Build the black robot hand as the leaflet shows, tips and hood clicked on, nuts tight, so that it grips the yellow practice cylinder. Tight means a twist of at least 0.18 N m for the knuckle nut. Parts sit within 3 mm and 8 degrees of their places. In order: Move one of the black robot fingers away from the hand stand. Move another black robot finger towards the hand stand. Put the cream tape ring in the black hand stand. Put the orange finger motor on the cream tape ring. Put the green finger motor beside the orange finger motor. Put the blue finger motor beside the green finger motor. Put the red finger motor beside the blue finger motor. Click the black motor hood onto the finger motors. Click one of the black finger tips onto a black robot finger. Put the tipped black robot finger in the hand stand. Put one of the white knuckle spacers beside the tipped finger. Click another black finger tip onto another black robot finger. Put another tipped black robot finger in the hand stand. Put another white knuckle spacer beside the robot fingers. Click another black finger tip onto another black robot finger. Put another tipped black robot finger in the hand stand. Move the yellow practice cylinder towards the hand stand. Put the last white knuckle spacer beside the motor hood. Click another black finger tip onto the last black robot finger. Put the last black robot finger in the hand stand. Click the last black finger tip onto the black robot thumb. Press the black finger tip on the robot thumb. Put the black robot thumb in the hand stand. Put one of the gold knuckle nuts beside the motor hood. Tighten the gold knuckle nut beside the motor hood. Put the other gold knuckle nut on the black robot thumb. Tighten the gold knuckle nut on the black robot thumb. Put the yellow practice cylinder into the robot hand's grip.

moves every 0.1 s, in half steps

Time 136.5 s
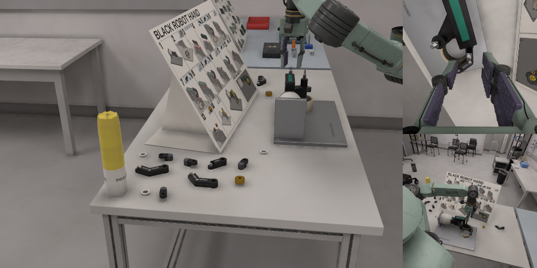C525 R572603616500600501410499544038e579555527

R463418465e517484487
R442448448498498499500
R420476431
R409494417
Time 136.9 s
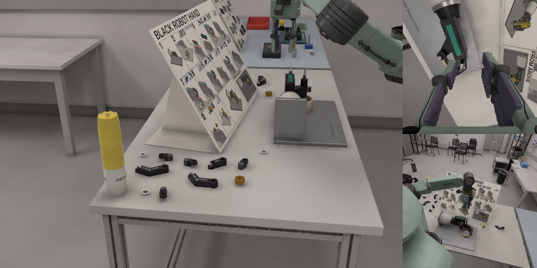C525 R560590605500600500410500543038e582554521

R403500412
R404502410500498500500e506532466
R411512410
R427524410
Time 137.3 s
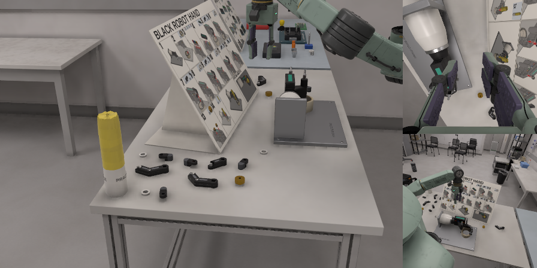C525 R540591586501600501409500542038e584561513

R454544408
R480562410e546518441
R502580409499498502500e561522431
R515588407
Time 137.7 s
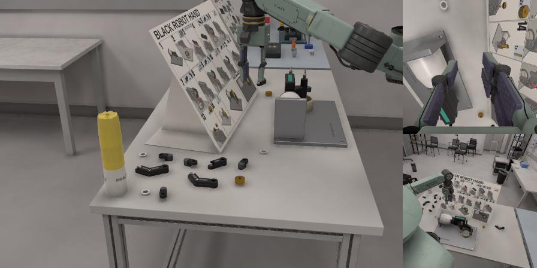C525 R535604566501600501409500542038e593567501

R521590408
R522590411e565536443
R518582420e565516455
R518570429499498502500
